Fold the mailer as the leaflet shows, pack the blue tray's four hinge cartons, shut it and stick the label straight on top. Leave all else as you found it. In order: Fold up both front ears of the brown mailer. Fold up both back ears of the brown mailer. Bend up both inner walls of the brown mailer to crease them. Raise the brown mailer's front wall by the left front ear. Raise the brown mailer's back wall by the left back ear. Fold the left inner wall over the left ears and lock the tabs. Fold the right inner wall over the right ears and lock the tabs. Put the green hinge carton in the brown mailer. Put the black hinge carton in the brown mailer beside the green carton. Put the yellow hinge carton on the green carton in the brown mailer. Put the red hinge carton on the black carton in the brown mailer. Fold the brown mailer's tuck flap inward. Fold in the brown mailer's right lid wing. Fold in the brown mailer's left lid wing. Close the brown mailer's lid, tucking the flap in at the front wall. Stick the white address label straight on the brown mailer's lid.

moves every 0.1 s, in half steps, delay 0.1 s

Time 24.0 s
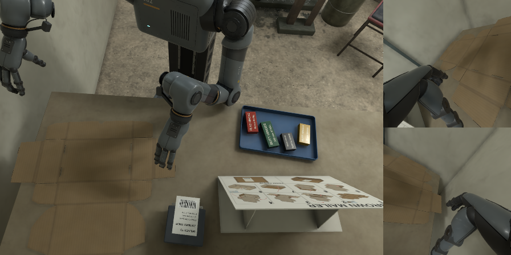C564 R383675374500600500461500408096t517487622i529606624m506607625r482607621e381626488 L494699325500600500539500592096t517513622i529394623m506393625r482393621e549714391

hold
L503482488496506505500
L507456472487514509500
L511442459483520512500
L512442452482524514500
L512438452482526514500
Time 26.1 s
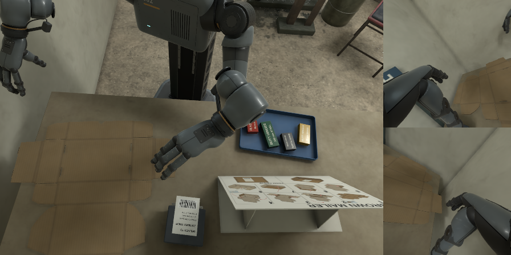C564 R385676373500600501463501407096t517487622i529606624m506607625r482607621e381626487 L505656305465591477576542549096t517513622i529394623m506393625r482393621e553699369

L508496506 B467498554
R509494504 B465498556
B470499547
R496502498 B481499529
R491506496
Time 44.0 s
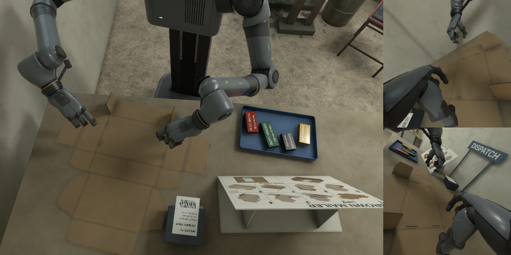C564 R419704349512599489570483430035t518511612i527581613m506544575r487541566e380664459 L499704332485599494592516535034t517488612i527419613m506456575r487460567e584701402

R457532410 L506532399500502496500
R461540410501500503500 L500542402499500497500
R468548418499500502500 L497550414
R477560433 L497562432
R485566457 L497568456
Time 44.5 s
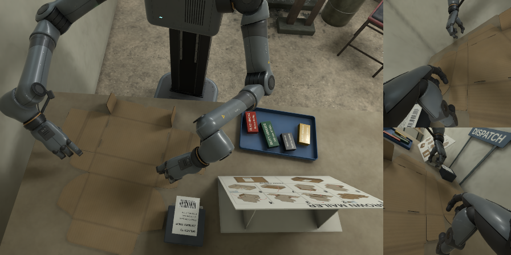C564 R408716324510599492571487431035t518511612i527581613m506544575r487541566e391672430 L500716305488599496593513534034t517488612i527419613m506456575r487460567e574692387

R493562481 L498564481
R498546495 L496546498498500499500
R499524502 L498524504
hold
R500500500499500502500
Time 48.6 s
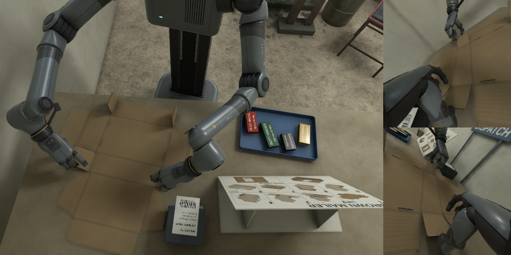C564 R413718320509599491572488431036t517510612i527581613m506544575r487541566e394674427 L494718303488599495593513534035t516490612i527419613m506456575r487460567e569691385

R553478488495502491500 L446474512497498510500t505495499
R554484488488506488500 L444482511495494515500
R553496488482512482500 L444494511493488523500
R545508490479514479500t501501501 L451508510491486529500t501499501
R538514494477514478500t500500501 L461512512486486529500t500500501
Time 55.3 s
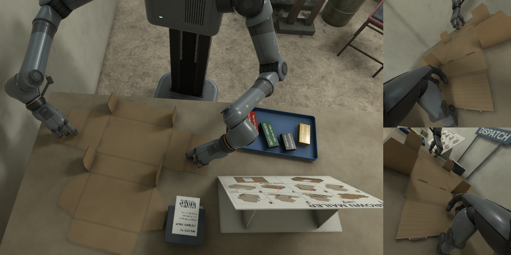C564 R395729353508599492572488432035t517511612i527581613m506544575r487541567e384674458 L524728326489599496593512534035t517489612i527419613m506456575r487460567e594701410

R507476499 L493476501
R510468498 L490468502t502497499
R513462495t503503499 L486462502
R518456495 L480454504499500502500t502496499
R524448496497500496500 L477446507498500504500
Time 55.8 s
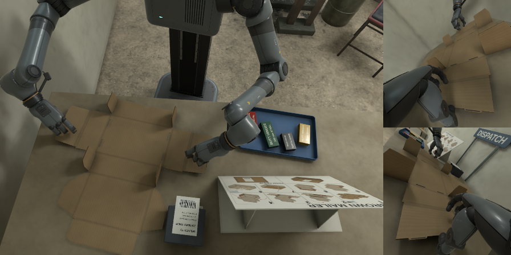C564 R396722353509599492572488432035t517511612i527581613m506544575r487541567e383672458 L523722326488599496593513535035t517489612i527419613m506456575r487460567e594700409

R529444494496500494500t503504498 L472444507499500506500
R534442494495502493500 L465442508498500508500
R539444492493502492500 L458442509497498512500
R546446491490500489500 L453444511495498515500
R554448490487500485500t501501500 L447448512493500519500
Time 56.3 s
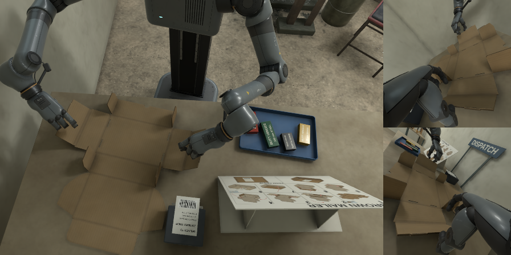C564 R403708351513598488571482432033t518513610i527581613m506544575r487541567e381668459 L515707328483598494592518534034t517488611i527419613m506456575r487460567e593699405

R557454492484500481500e501506512 L445454513491500523500
R557462492481500480500t500500501 L444460515490500526500
R554468493479502479500 L447466514489500528500t501498500
R547474494481502480500t499500501 L454474513491500524500
R538484496485500484500 L462484510493500519500t500499500
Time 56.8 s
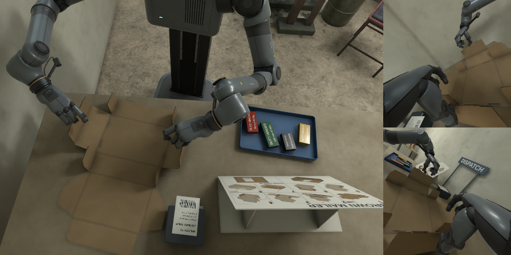C564 R420695348530591472566459437034t518512611i527581613m506544575r487541567e383673463 L499694332461591485585542532032t518487611i527419613m506456575r487460567e586704407

R527492495492500489500 L472492507496500513500t500500501
R514498498496500494500t500501501 L488498503
Lt500501501
Rt500500501 Lt500501501
R493506501503500504500 L505504498501500498500
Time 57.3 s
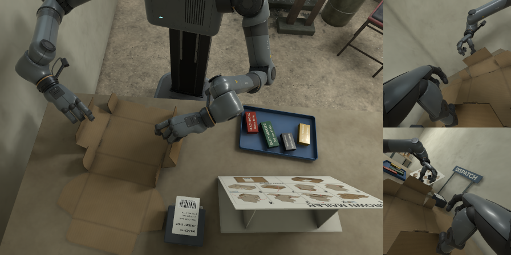C564 R425693348536587467563451440033t517512612i527581613m506544575r487541567e384675464 L495692333454587483582549530033t518487612i527419613m506456575r487460567e584706409

R474514503509500509500 L526514492505500489500t499501500e506494496
R458524504514500513500 L544524488507500481500
R448532506515500516500 L549532486508500479500
R446538507516500519500 L552540485508500479500
R446546507516500519500 L553546486509500477500
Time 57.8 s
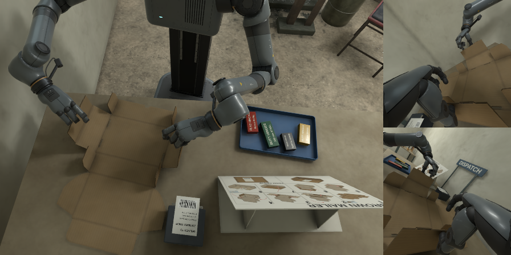C564 R415699349526593476567464435034t517512612i527581613m506544575r487541567e382671462 L504698330466593488587536532035t517489612i527419613m506456575r487460567e588702407

R447550508515500516500 L553550488508500479500t501500500
R449552509514500513500t500500499 L550554488506500483500
R454548509510500511500 L547550489504500487500
R456542508507500508500 L545542490504500491500
R463514509 L537514491503500495500
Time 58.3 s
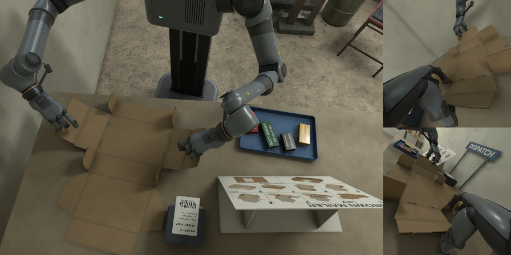C564 R401713352515598487571480432034t517512612i527581613m506544575r487541567e382671460 L518712327481598493592520534035t517489612i527419613m506456575r487460567e594700408

R473466505e491476500 L527466495
R490426502 L510426498
R514412498497500496500 L487414505497498505500
R536420495493500492500 L468420507496498509500
R549430490491500491500 L450430512497502512500
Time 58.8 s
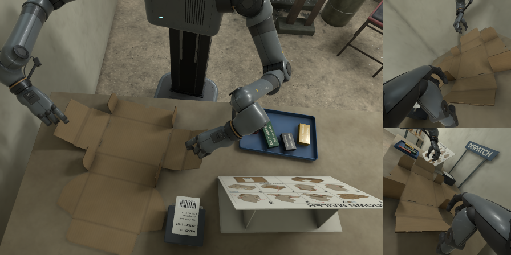C564 R399699352515598486571480432034t517512611i527581613m506544575r487541566e380665461 L520699327480598493591521535035t517489612i527419613m506456575r487460567e595696403

R561444489490498489500 L438442514496502513500
R570458487490496489500 L428458516495502515500
R578470486490496489500e503508493 L422470518495504515500e460514490
R582478486490496489500e504510491 L420476519495504515500e458516491
R570484487490498489500 L430482515496504513500
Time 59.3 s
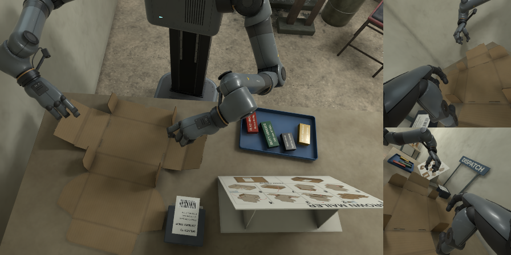C564 R415688349524595479570468436034t517512611i527581613m506544575r487541566e380666459 L504687331469595490589532532035t517489612i527419613m506456575r487460567e588698400

R538492494 L463492509497502507500
R512498499 L489498504
hold
R500500500
Rt500500501i500501501
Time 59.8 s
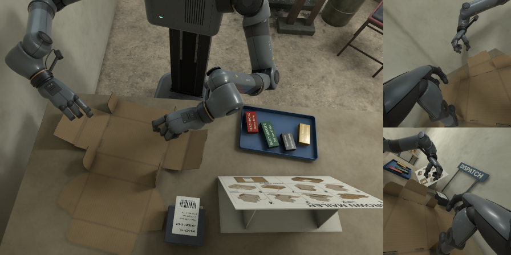C564 R425685347529592475569462438034t517512611i527581613m506544575r487541567e381667458 L495684333464592488588538529035t518489612i527419613m506456575r487460567e584699398

Rt500497505i500505506m500501508r500499503
Rt500489510i501514511m500506526r501497519
Rt500480510i501519510m500538546r499518545
Rt500480506i502519504m500560541r496552551
Rm500556523r495567535
Rm500527504r496551511
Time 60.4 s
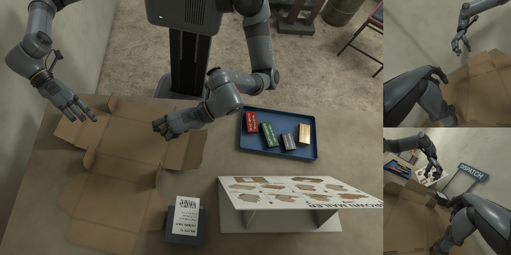C564 R424685347529592475569462438088t517491623i529604624m506586625r485568619e381667458 L495684333464592488588538529035t517489612i527419613m506456575r487460567e584699399

Rt500498499m500512499r498521499
Rr499508498
R513504500503496504500 L501504512501504498500t500496496i500504496
R550518497507486512500t500499500 L503512539501514489500t500496500i500503500r500500499
R581532492512478521500 L505520564502522481500t500499499i500500499r500500499
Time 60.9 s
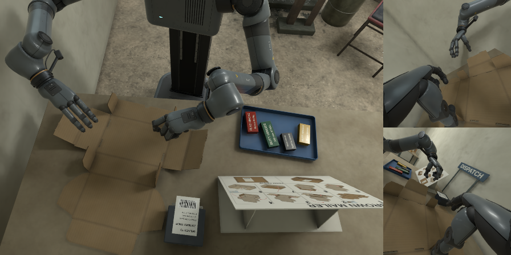C564 R426686347527593477571464439096t517488622i529607623m506607625r482606621e381667455 L495685335465593489589537527032t518487610i527422611m506456575r487460567e585699399

R593536491515474525500 L507522574504524478500t500498500i500501500
R594540494515474525500 L506524576502526477500t500493498i499507497m500500498r500500498
R589548494516476523500 L504522575502526477500t500501499i500500499m500500501r500500501
R580562496513480519500 L503524577504526478500t500500499i500500499m500500501r500500501
R557580496508486515500 L504528575503526479500t499502498i500497499m500500501e506498501
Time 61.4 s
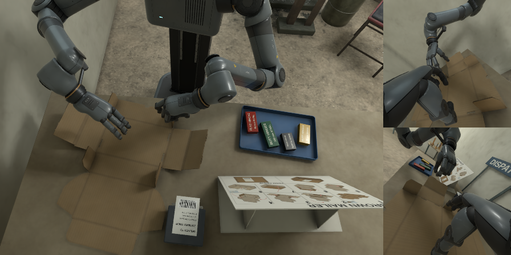C564 R450698346510599495588489454096t517487622i529607623m506607625r482607621e388670435 L497691355483599496598517506026t518483609i527425610m506456574r487460566e590696399

R534594499505490509500 L503538572503524479500t500500499e504502506
R513596500 L502554561502520481500t500500499
R504588502 L499568544502516487500
R501572503 L500576522
R500552500 L501572507
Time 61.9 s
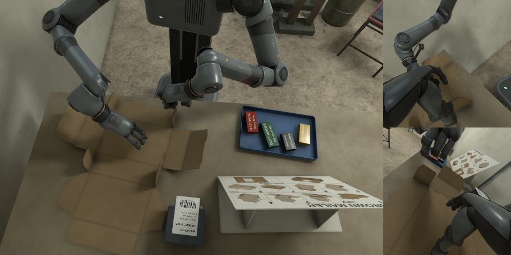C564 R456722346504600499591496460096t517487622i529607623m506607625r482607621e393678433 L498706371499600500599501488028t517484608i527423609m506456575r487460567e592698404

R500534500 L500562500500500500500
R502520501 L500544500t500496500i500504500
R499520502 L500522500t500495500i500505500
R497524501
Rt500503501 Lt500497500i500505500
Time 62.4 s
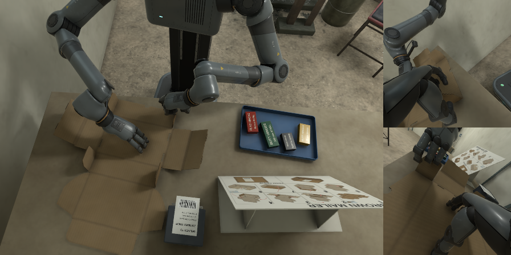C564 R456727345504600497591495459096t517485621i529607623m506607625r482607621e394680433 L498718371499600500599501488023t517481608i526427609m506456575r487460567e594700408

Lt500498500i500505500
Rt501504501m500501500 Lt500498500i500505500
Rt501505502 Lt500498500i500505500
Lt500497500i500505500
Rt501506502 Lt500497500i500505500
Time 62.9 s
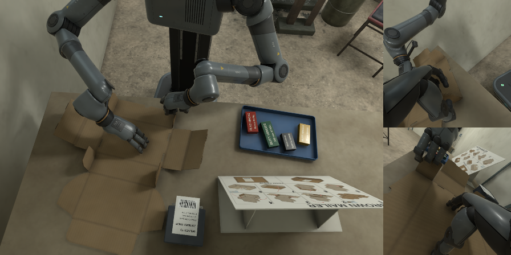C564 R456727345504600497591496459096t517484621i529607623m506607624r482607621e394680433 L498718371498600500599501488016t518477608i526433609m506456575r487460567e594700408

Rt501506502 Lt500497500i500505500
Rt501507502m500501501 Lt500496500i500505500
Li500505500
Lt500496500i500505500
Rt501508503 Lt500496500i500505500
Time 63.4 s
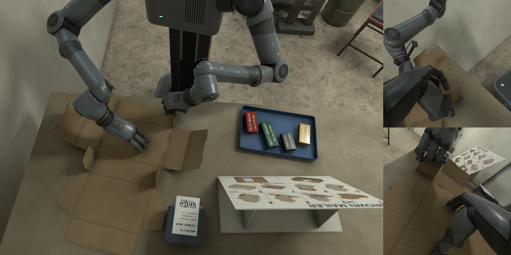C564 R456727345504600497591496459096t517485621i529607623m506607624r482607621e394680433 L498717371498600500599501488007t518472608i525441609m506456575r487460567e594700408

Lt500496500i500505500
Rt501509503 Lt500497500i500505500
Lt500500499i500501499
L497502492t501495497i500504497m500500498r500500499
Rt501509503 Lt501489494i499509493m500500497r500500497
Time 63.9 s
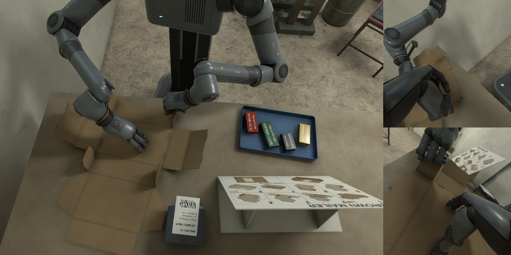C564 R456727346504600497591496459096t517486621i529607623m506607624r482607621e394680433 L498717371499600500599501488000t518469608i524447609m506456575r487460567e594700408

Lt502483491i499514490m500500497
Rm500500501 Lt502484492i499510492m500500497r500500497
Rt501509503 Lt502482492i499511493m500500497r500500497
Lr500500497
R499528502 L498502495t502486494i499509495m500500497r500500497
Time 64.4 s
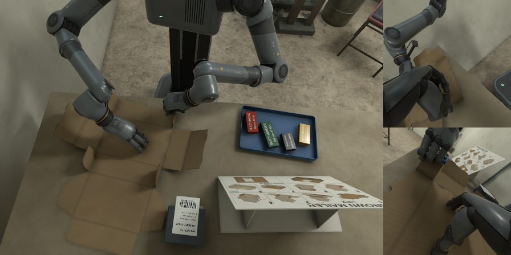C564 R456727346504600497591496459096t517486622i529607623m506607625r482607621e394680433 L498717371499600500599501488000t518466607i524452606m506455572r487460562e593700408

R499536502t501510503 L497500492t501488495i499507496m500500497r500500497
R499540502 L497494483t501490495i499506497m500500497
L495488473t501491496i500505497m500500497r500499497
L491484463i500504497m500500497
L489482453t501492496i500504497m500500497
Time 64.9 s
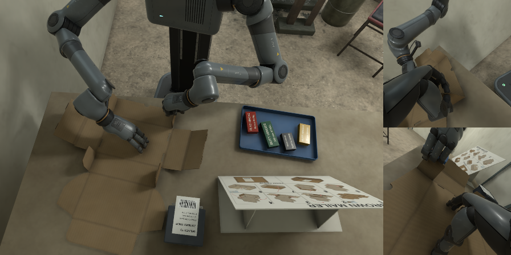C564 R456727346503600496591495459096t517486621i529607623m506607624r482607621e394680434 L497714367498600500599502488000t518466607i524451607m506454568r487459557e592699404

Rt502511503 L491486445t501493497m500500497r500499499
Rt502512503 L490492442r500498499
L489500439m500501498e474494472
Rt502512504 L487506438t500494498i500504498m500501498
Rt502513504 L489516439501500498500
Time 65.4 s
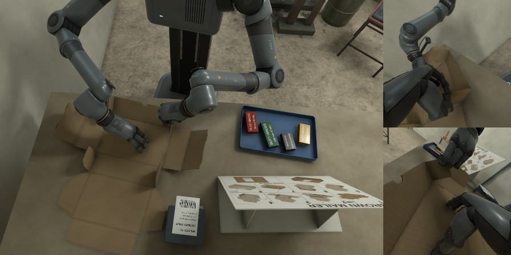C564 R456727346503600496591496459096t517485621i529607623m506607624r482607621e394680433 L494711356498600500599502488000t518466607i524451607m506454565r486457556e587697398

L489524439t500495498
Rt502513504 L490530446
Rt502513504 L492534452
L493536459
Rt502513504 L494536466
